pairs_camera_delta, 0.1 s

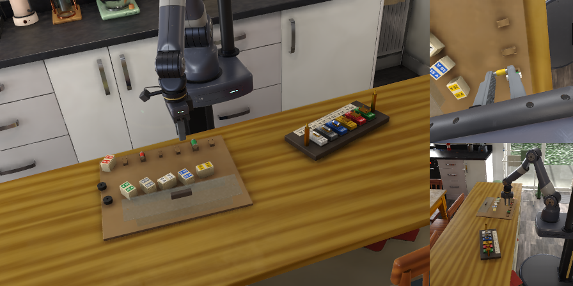R -101 -29 1320, 8 81 58, -30 -53 79, 23. Base. Camera 823, -9 -81 -58

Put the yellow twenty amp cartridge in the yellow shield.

position x=+53 y=-11 z=+1 rotation rx=-0.1 ry=-1.7 rz=-1.2 grip=-23 | base forward=+0 left=+0 turn_left=+0.0
